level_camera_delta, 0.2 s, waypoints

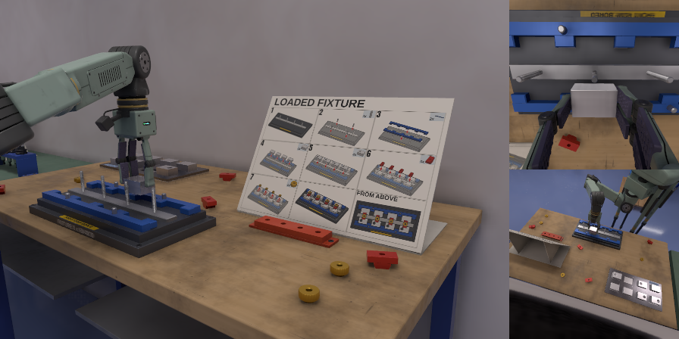R -260 205 863, 0 100 0, -79 0 61, 60. Base. Camera 1164, 0 22 98, 100 2 0

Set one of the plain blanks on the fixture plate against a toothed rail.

R500514501500499500490 B500500500
